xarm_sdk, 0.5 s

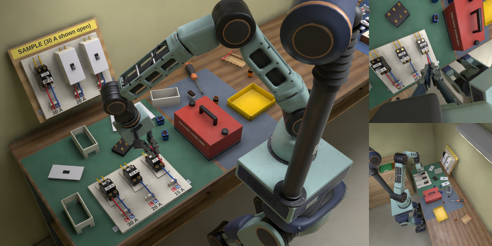R 301 330 968, -4 -35 -94, -11 -93 35, 3. Base. Camera -398 763 1920, 55 -44 -71, -62 -79 1
arm.set_servo_cartesian([300.6, 329.7, 967.6, 159.5, -0.1, -6.9])
arm.set_gripper_position(19)
base.move(0.0, 0.0, 0.0)

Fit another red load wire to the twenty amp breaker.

arm.set_servo_cartesian([263.9, 400.9, 896.9, 155.3, 0.2, -0.1])
arm.set_gripper_position(0)
base.move(-0.1, -0.1, 0.0)
